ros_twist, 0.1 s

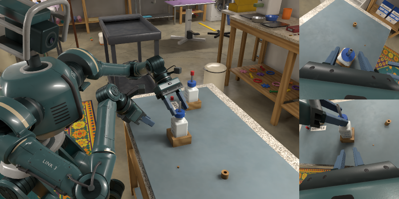R 391 81 168, 51 45 -73, 67 -74 0, 25. L 491 180 171, 56 -41 -72, -59 -81 0, 58. Base. Camera 601 -647 703, -23 83 -50, 97 25 -3

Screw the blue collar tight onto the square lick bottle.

right_twist: {linear: {x: 0.000, y: 0.000, z: 0.000}, angular: {x: 0.00, y: 0.00, z: 0.00}}
right_gripper: {position: 0.025}
left_twist: {linear: {x: 0.002, y: 0.000, z: -0.010}, angular: {x: 0.22, y: 0.33, z: 0.00}}
left_gripper: {position: 0.065}
cmd_vel: {linear: {x: 0.000, y: 0.000}, angular: {z: 0.00}}
